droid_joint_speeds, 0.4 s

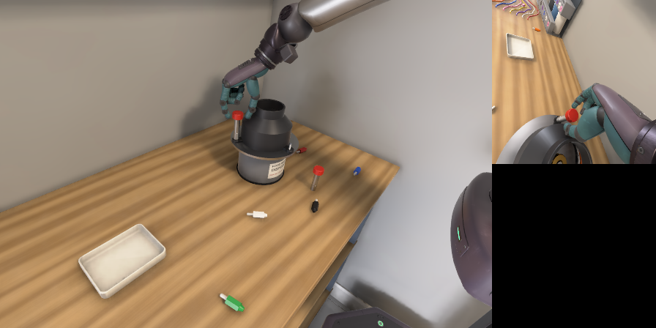R joints 6 38 2 83 39 38 -71, 654 34 191, -1 -2 -100, 78 62 -2, 21, tips 15 22 124, 15 72 125, 7 43 74, -10 40 66, -21 39 60. Torso joints 709. Base. Camera 307 546 483, 42 -70 -58, -82 -56 8

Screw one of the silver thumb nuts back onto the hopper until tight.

[0.12, 0.60, 0.26, -1.07, -0.44, 1.48, -1.15, 0.78, 0.000, 0.000, 0.000, 0.000, 0.000, 0.000, 0.000, 0.000, 0.000, 0.000, 0.000, 0.000, 0.000, 0.000, 0.000, -0.001, 0.000, 0.000, 0.000]
